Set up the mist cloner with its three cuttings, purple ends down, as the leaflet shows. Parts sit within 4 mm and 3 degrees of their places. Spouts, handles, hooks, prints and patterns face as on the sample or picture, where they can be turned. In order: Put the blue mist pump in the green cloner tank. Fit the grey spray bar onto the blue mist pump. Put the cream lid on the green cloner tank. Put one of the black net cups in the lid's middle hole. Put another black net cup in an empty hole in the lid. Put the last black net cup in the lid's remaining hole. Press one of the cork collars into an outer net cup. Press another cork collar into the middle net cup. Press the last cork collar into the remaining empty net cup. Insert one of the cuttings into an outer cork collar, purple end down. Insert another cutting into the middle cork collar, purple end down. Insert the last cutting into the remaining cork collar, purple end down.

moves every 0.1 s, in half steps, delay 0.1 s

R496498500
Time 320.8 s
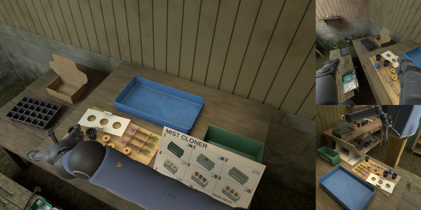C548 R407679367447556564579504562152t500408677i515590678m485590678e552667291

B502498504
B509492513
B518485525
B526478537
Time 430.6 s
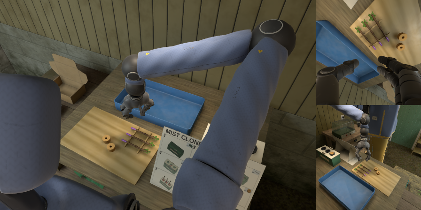C548 R470717433494594532406506466051t500463677i515536678m485536678e573594394

R426560458492492500500e438542543
R426560456490492501500e438548541
R426560454490492501500e438552539
R428562456490492501500e438552535
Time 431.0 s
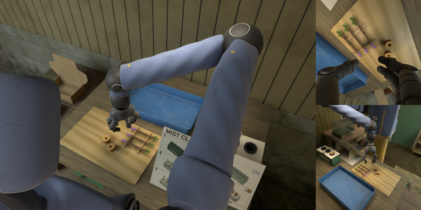C548 R453731423493596525408503460051t500463677i515536678m485536678e558603404

R432558459492492500500e442552531
R438552463492494500500e447546525
R452536470494496502500
R469522480
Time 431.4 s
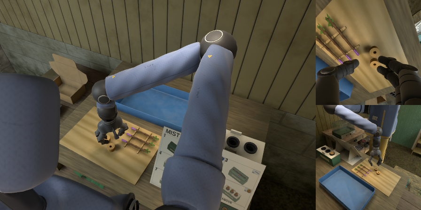C548 R441742416492598519410501456051t500463677i515536678m485536678e547610409

R484508491500498500500
R492504494
hold
hold
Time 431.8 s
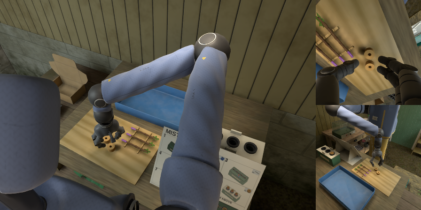C548 R438744414491598519411500455051t500463677i515536678m485536678e542613410

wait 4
R500498498
hold
hold
hold
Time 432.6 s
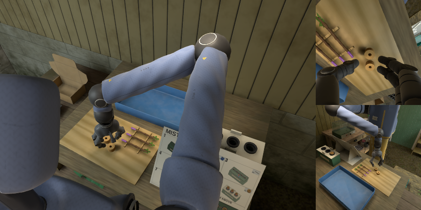C548 R439744414491598519411500455051t500463677i515536678m485536678e543613410

R496516498494500498500
R494534500490500497500
R496548500488498495500
R496550500488498495500
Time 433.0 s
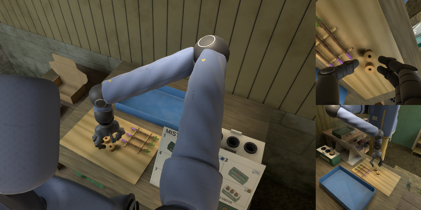C548 R438748414492599515411500455051t500463677i515536678m485536678e542617411

R496544498492500496500e482530507
R498532498e486520505
R498514498e500514500
hold
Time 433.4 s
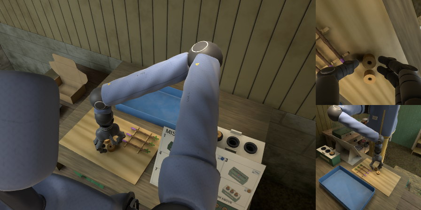C548 R438758415495600508411499455051t500463677i515536678m485536678e538623412

hold
R498496500500500498500t500504500i500496500m500497500
R498500498t500512500i500488500m500489500
hold
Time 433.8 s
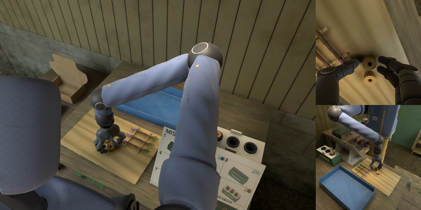C548 R438758415495600509411500455047t500465677i515534678m485534678e538623412

Rt500501500i500499500m500499500
Rt500504499i500497499m500497500
Rt500509497i500493498m500494499
Rt500513496i500490497m500490497
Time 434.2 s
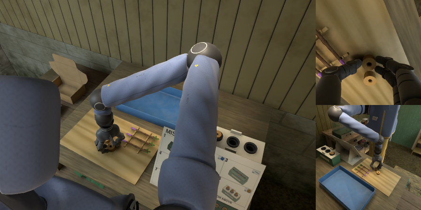C548 R438758415495600509411500455033t500472676i515527678m485528678e538623412

Ri500491498m500492498
Ri500491498m500491498
Rm500492498
hold
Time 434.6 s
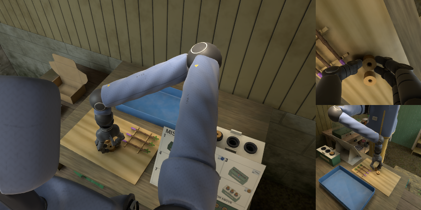C548 R438758415495600509411500455030t500474676i515526678m485527678e538623412

R498496498
R498480498
R500462498
R508446502502500500500
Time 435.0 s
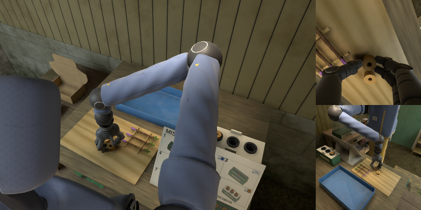C548 R438756415495600509411500455030t500474676i515526678m485526678e538622412

R522436509504502500500
R547434520506504500500e555446479
R568436529510506499500
R576438530512506499500
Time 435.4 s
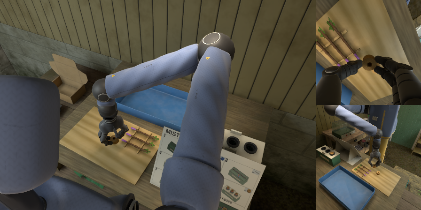C548 R446742418495599513410501457030t500474676i515526678m485526678e546612409

R578440530512506499500
R578438532512508499500
R578438532512508499500e580456456
R578438532512506499500e580456452
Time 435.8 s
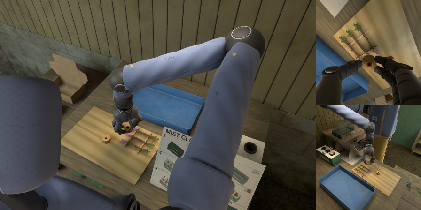C548 R466728426496597523407505463030t500474676i515526678m485526678e567600398

R580438532512506499500e579464448
R582442530512508499500e581472444
R584442530512508499500e579474440
R585444526510506499500e579478436
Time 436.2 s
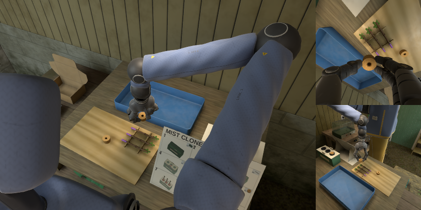C548 R485715433497595532406508468030t500474676i515526678m485526678e585592386

R585448524510508499500e577484436
R589454521510508497500e577490434
R595462515508508498500e573498432
R598474507504508496500e575502430
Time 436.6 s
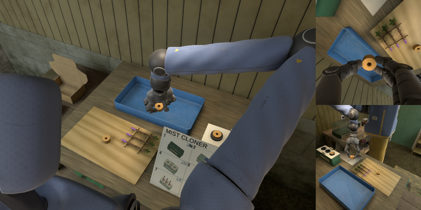C548 R503706438499593538404510473030t500474676i515526678m485526678e597589375

R600486497502508496500e569510432
R599496485498508496500e572518428
R599502471494506498500e568522424
R596508463492506500500e568526420
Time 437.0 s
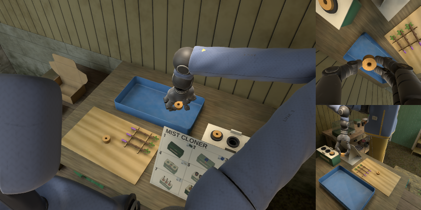C548 R529704435503593537403511479030t500474676i515526678m485526678e616591354

R594510457490508501500e566528419
R592510453490508501500e562530417
R592510451488506503500e556532415
R590512451486506503500e552528415
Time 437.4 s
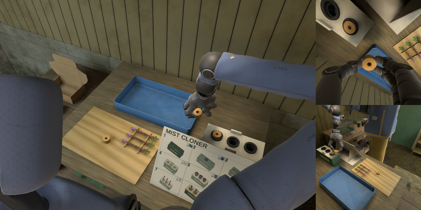C548 R550707425502596529402508483030t500474676i515526678m485526678e629597336

R590514449486506503500e546532418
R587512447486506503500e542532418
R589512447486508503500e538532420
R589512447486508503500e532534424
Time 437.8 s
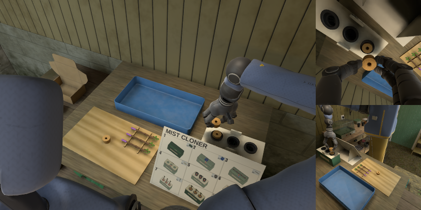C548 R570710413500598520401503487030t500474676i515526678m485526678e639603317

R585516448486506503500e526534431
R568528458488504501500e521530447
R545538472492504500500
R521540485
